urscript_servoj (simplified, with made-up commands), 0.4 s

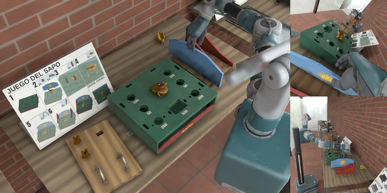R joints 75 81 -81 50 128 -92 -103, 419 -577 175, 0 1 -100, 33 94 1, 40, tips 15 19 124, 24 74 126, 6 74 126, -10 41 66, -21 39 60. Torso joints 686. Base. Camera 90 528 1152, 31 -56 -77, -88 -47 -1
servoj([1.3102, 1.4099, -1.4104, 0.8813, 2.2370, -1.6054, -1.7896])
rq_move(150)
set_thumb([0.015, 0.019, 0.124])
set_index([0.024, 0.074, 0.126])
set_middle([0.006, 0.074, 0.126])
set_ring([-0.010, 0.041, 0.066])
set_little([-0.021, 0.039, 0.060])
set_torso([0.686])
set_base([0.000, 0.000, 0.0000])

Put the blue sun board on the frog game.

servoj([1.2625, 1.4035, -1.4166, 0.8773, 2.2599, -1.5634, -1.8212])
rq_move(183)
set_thumb([0.015, 0.025, 0.124])
set_index([0.024, 0.068, 0.126])
set_middle([0.006, 0.068, 0.126])
